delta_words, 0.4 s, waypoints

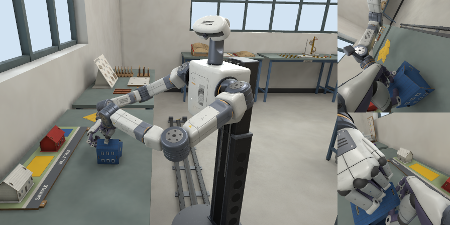R -316 607 1111, 40 81 -43, -73 -1 -69, 28, tips 15 17 107, 16 77 108, 6 43 74, -10 40 66, -21 39 60. L -282 567 1092, -35 94 5, -3 4 -100, 9, tips 19 -29 108, 18 -62 107, 6 -43 74, -10 -40 66, -21 -39 60. Base. Camera 673, 1 36 93, 100 -2 0

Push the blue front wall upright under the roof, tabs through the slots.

R left 2 tipaway 0 close 1t503500499i500501501m500500500r500500500l500500500 L down 4 tipaway 4 ccw 1 open 6t499503499i498491502m500500499r500500499l500500500 B500499500
